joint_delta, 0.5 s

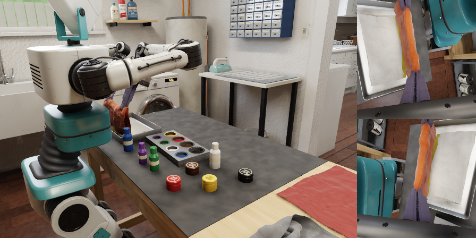R joints 99 11 -90 102 -56 82 4, 259 52 143, -41 12 -90, 91 -4 -42, 2. L joints 102 63 -93 122 -56 100 -30, 267 232 143, -43 -12 -90, -90 5 43, 2. Torso joints 320. Base. Camera -216 -977 448, 57 76 -31, 79 -61 -3

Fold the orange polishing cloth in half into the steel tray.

R474496471443488506440498 L462461482433465490459503 B500500500
